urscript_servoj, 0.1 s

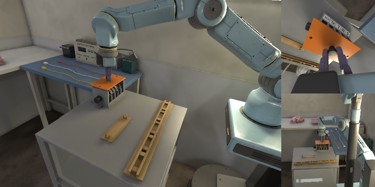R joints -19 54 13 54 -36 87 -41, 673 271 105, 0 0 -100, 71 -71 0, 20. Torso joints 515. Base. Camera 348 728 356, 33 -81 -49, -91 -41 8
servoj([-0.3240, 0.9423, 0.2237, 0.9378, -0.6325, 1.5219, -0.7183])
rq_move(183)
set_torso([0.515])
set_base([0.000, 0.000, 0.0000])

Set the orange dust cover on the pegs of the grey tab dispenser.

servoj([-0.3207, 0.9338, 0.2268, 0.9622, -0.6247, 1.4932, -0.7037])
rq_move(255)
